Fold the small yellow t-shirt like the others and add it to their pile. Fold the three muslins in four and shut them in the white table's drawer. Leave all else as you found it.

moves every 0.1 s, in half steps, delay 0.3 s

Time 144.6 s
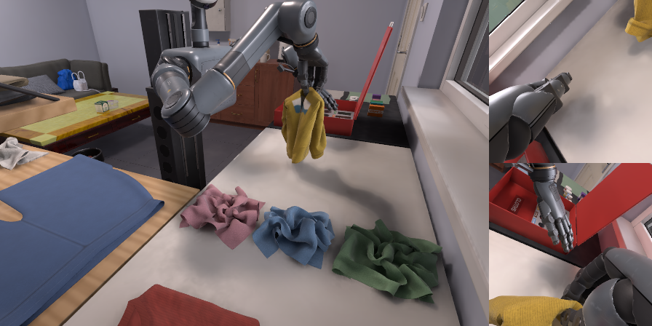C528 R553544448500600499569501572000t516544621i525559625m506558624r487552621e471547399 L572576510500600501422500563028t558397574i533357597m506347602r478356597e545504611

hold
hold
hold
hold
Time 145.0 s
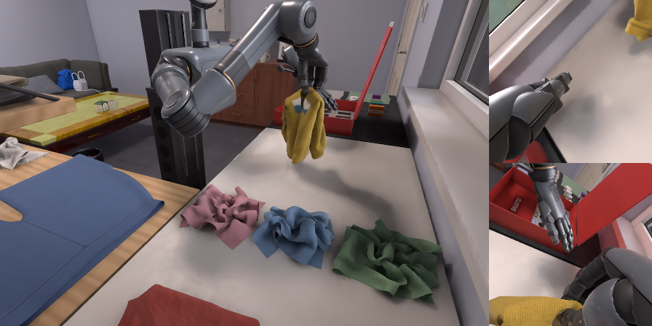C528 R553544448500600499569501572000t516544621i525559625m506558624r487552621e471547399 L572576510500600501422500563028t558397574i533357597m506347602r478356597e545504611

hold
hold
hold
R487504494500510500500
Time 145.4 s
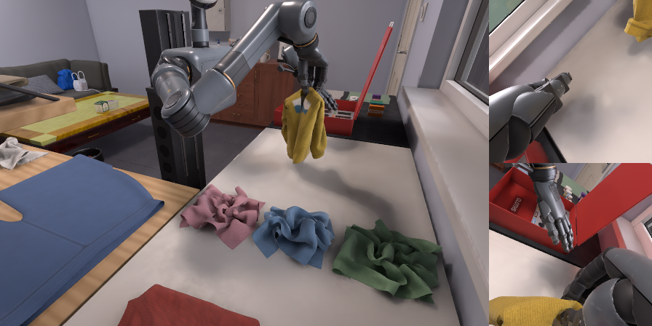C528 R553544448500600499569501572000t516544621i525559625m506558624r487552621e471547399 L572576510500600501422500563028t558397574i533357597m506347602r478356597e545504611

R474508488500520500500
R468508486500522500500
R468508486500522500500
R470510485500522500500
R471510487501522502500
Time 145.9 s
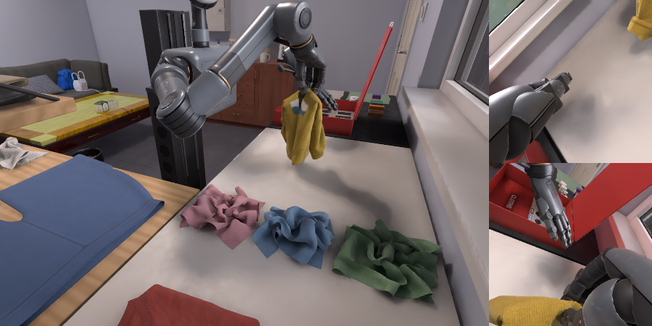C528 R549545446500600499576501565000t516544621i525559625m506558624r487552621e465548397 L572576510500600500422499563028t558397574i533357597m506347602r478356597e544504611

R471508487501522502500
R470508485500522500500
R468510486500522500500
R469510488500522500500
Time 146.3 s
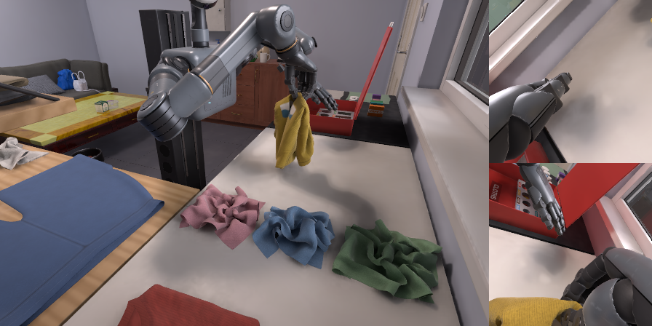C528 R542547443499600500586501551000t516544621i525558625m506558624r487552621e455548396 L572576510500600500422499563028t558397574i533357597m506347602r478356597e544504611

R470508485500522500500
R470508485501522502500
R471510487501522502500
R477510488500522500500
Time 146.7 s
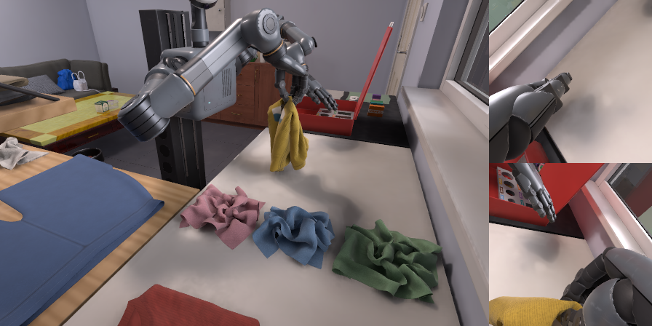C528 R536549440500600500593500536000t516544621i525558625m506558624r487552621e444548395 L572576510500600500422499563028t558397574i533357597m506347602r478356597e544504611

R500514496500514500500
R524520504
R537524508
R537524508
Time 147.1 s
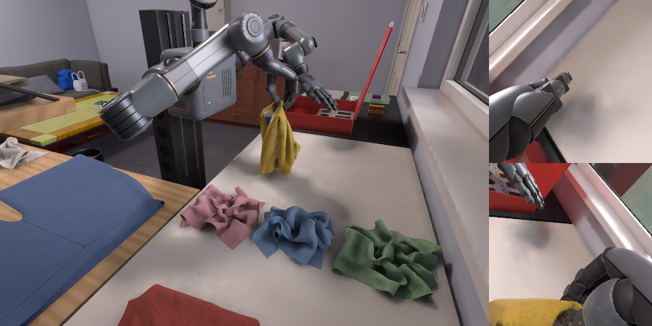C528 R531552438500600500598500520000t516545621i525558625m506558624r487552621e437547396 L572576510500600500422500563028t558397574i533357597m506347602r478356597e545504611

R536522509
R536522509
R538522510498500501500
R540520509498500504500
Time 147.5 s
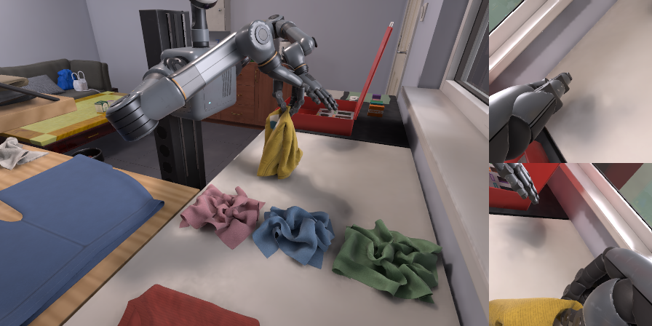C528 R538557439499600500598501520000t516545621i525558625m506558624r487552621e444549395 L572576510500600501422499563028t558397574i533357597m506347602r478356597e544504611

R541520510497500507500
R541520510499500505500
R540518509499500505500
R540518509499500505500
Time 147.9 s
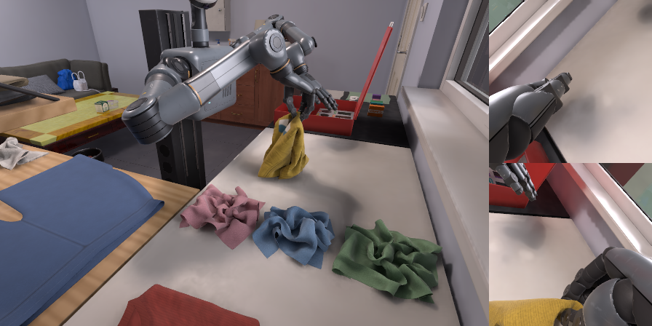C528 R547561441497600500598503520000t516545621i525558625m506558624r487552621e454551396 L572576510500600501422500563028t558397574i533357597m506347602r478356597e545504611

R538524510499500505500
R537528508499500505500
R537530508497500507500
R537530508497500507500
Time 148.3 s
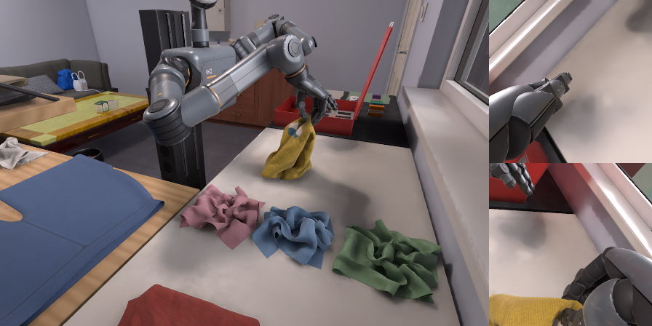C528 R556566443492600499598508519000t516545621i525558625m506558624r487552621e464552398 L572576510500600501422500563028t558397574i533357597m506347602r478356597e544504611

R538530510499500505500
R536530509499500505500
R535534507498500508500
R535536507498500508500
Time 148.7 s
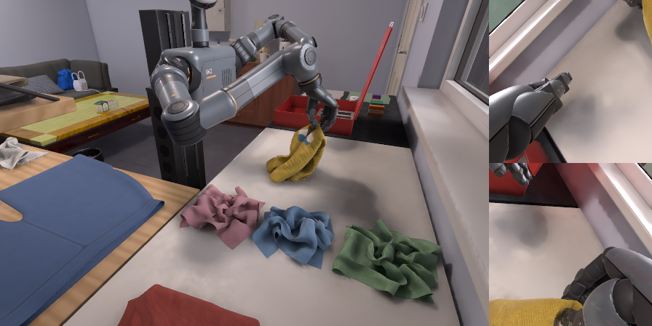C528 R564572444486599497597514519000t516545621i525558625m506558624r487552621e473554401 L572576510500600501422500563028t558397574i533357597m506347602r478356597e545504611

R535536507498500508500
R533538508498500508500
R533538508497500507500
R532538506497500507500
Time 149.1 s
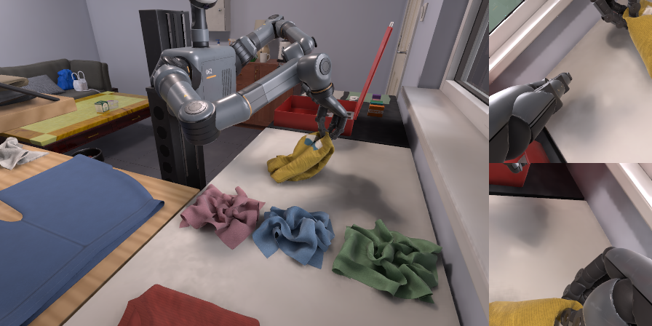C528 R572580446480598496596520519000t516545621i524558625m506558624r487552621e481555406 L572576510500600501422500563028t558397574i533357597m506347602r478356597e545504611

R531534505498500508500
R527532507499500510500
R527530507496500509500
R526532505496500509500
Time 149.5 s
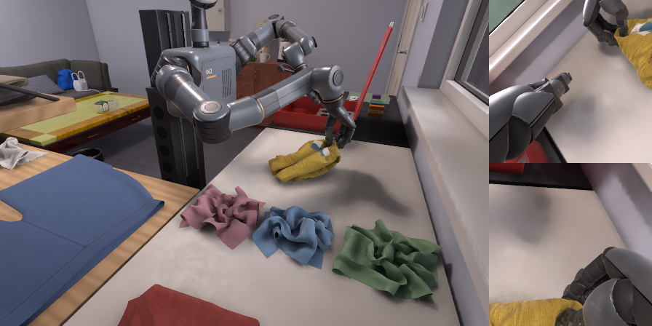C528 R579588447474596495594527519000t516545621i524558624m506558624r487552621e489556411 L572576510500600501422500563028t558397574i533357597m506347602r478356597e544504611

R526532505498500508500
R525528506498500508500
R514518503
hold
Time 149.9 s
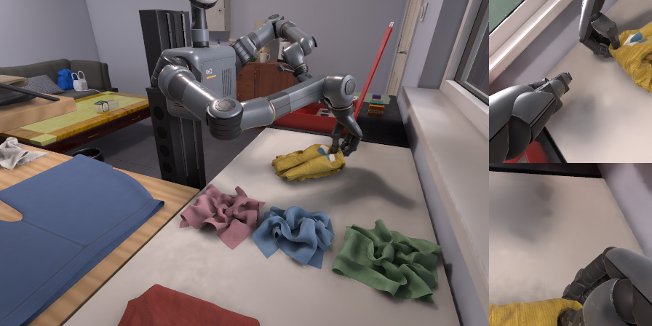C528 R585595448466594493592535519000t516545621i524558624m506558624r487552621e496556417 L572576510500600501422500563028t558397574i533357597m506347602r478356597e544504611

hold
hold
hold
hold
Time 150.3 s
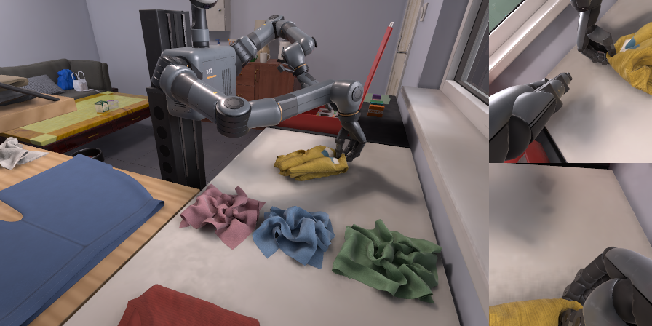C528 R587599449463593493591538518000t516545621i524558624m506558624r487552621e498556420 L572576510500600501422500563028t558397574i533357597m506347602r478356597e544504611

hold
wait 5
R503500501t505526486i498480491
R504500500t504515494i499487495m500494497r500503500
R504500500t502497501i500498499m500501500r499508500
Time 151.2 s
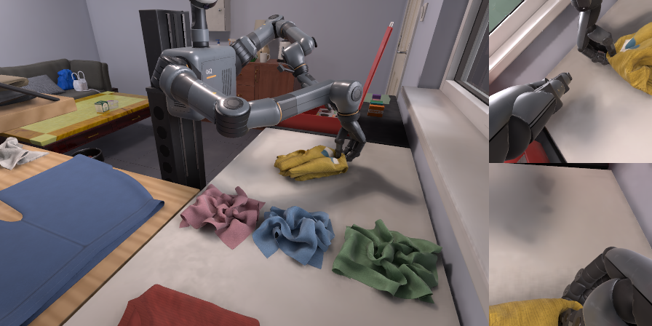C528 R587598449463593493591537518000t516545621i524558624m506558624r487552621e498556419 L572576510500600501422500563028t558397574i533357597m506347602r478356597e545504611

R503500501t501490503i500501500m500502500
R503500501t501483503i501507500m500507500r499508500
R503500501t501488502i500504500m500503500r500503500
R504500502t500490500i501507500m500506500r499506500
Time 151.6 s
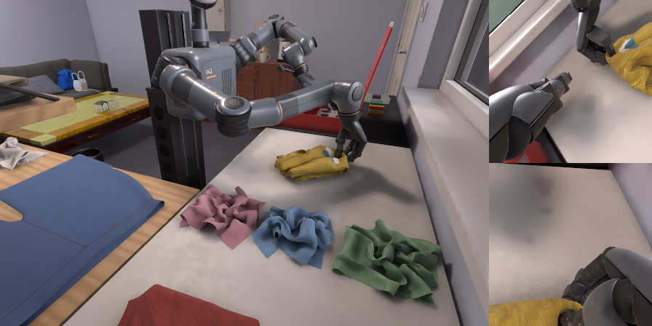C528 R588598449463593493591537518002t516540622i525558624m506559625r486558621e499556420 L572576510500600501422500563028t558397574i533357597m506347602r478356597e545504611

R504496502t500499500i500501500m500501500r500503500
R508482502500500493500t500496500i501505500m500505500r499507500
R513468502502500485500t500499500i500502500m500502500r500503500
R514462503505500481500t500496500i500504500m500504500r500505500
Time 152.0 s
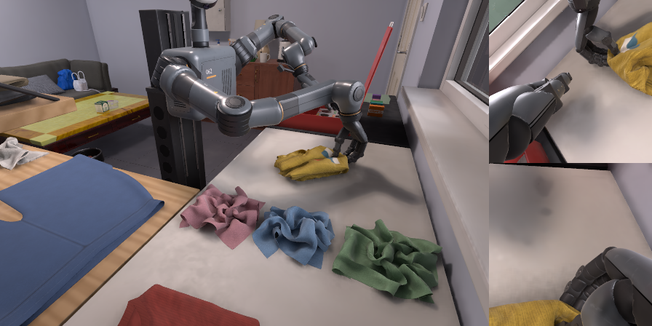C528 R589598449463593493591537518021t517527624i525565624m506565625r486564621e500556421 L572576510500600501422500563028t558397574i533357597m506347602r478356597e545504611

R514462503506500482500t500499500i500502500m500502500r500501500
R515460502504500484500t500497500i500503500m500503500r500503500
R511462498504500484500e488490484
R485470472503498486500
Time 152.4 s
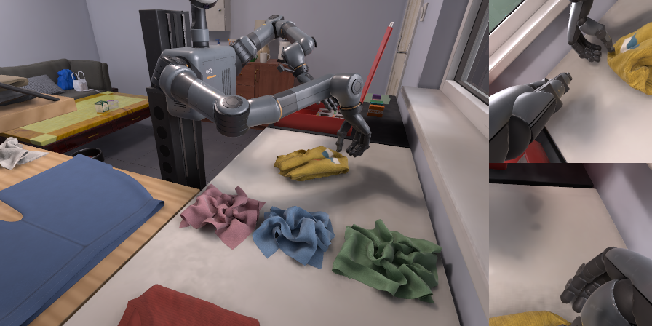C528 R592591450475597495595525519027t517525624i525569624m506569625r485569621e498555418 L572576510500600501422500563028t558397574i533357597m506347602r478356597e545504611

R457476444502496492500
R445480433501494495500
R444480431502494496500
R444480431502494496500
